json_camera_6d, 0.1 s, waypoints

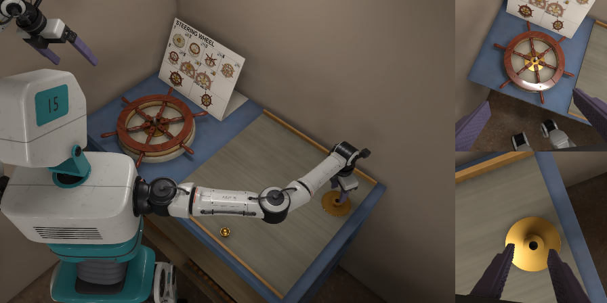R 405 150 1421, 15 56 82, 30 76 -57, 52. L -466 -278 1185, 25 35 90, 95 9 -29, 128. Base. Camera 1311, 0 -60 -80
{"right": {"position": [0.405, 0.150, 1.421], "rotation": [0.942, -0.332, 0.058, 0.304, 0.763, -0.571], "gripper": 0.052}, "left": {"position": [-0.466, -0.278, 1.185], "rotation": [0.182, -0.934, 0.308, 0.951, 0.089, -0.295], "gripper": 0.128}, "base": [0.000, 0.000, 0.000]}

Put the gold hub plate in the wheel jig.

{"right": {"position": [0.411, 0.155, 1.424], "rotation": [0.944, -0.328, 0.036, 0.288, 0.764, -0.578], "gripper": 0.052}, "left": {"position": [-0.465, -0.278, 1.185], "rotation": [0.183, -0.931, 0.315, 0.953, 0.088, -0.291], "gripper": 0.128}, "base": [0.000, 0.000, 0.000]}
